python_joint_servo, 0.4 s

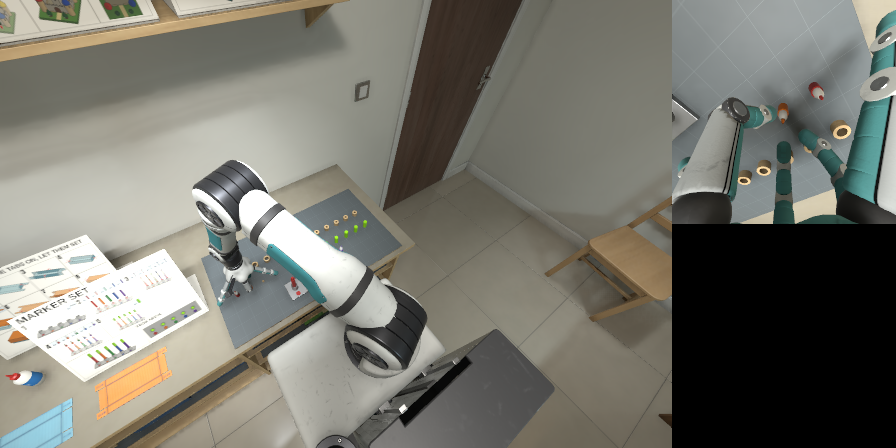R joints -24 59 96 0 25 23, 543 214 72, 0 0 -100, 100 0 0, 37, tips 0 -27 147, 113 -37 129, 15 21 146, -16 21 146, -112 -36 130. Torso joints 862. Base. Camera 5 148 1000, 50 -33 -80, -55 -84 0
arm.servo_j([-0.414, 1.031, 1.682, 0.007, 0.428, 0.408])
arm.gripper.move(0.037)
arm.move_thumb(0.000, -0.027, 0.147)
arm.move_index(0.113, -0.037, 0.129)
arm.move_middle(0.015, 0.021, 0.146)
arm.move_ring(-0.016, 0.021, 0.146)
arm.move_little(-0.112, -0.036, 0.130)
torso.move(0.862)
base.move(0.000, 0.000, 0.000)

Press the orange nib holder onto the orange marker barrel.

arm.servo_j([-0.414, 1.109, 1.633, 0.007, 0.400, 0.407])
arm.gripper.move(0.022)
arm.move_thumb(0.000, -0.018, 0.147)
arm.move_middle(0.011, 0.015, 0.146)
arm.move_ring(-0.010, 0.014, 0.146)
arm.move_little(-0.113, -0.036, 0.129)
